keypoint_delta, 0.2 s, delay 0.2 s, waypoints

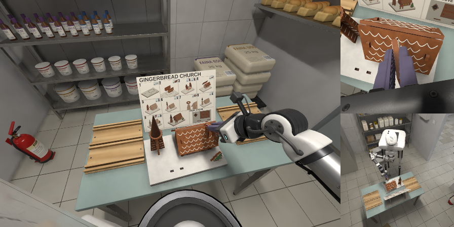R 156 403 309, -40 74 55, 78 -4 63, 8. Base. Head 19 47. Camera 639, 0 73 68, 100 0 0

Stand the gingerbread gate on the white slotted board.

R459533500450492428434496452 B500500500
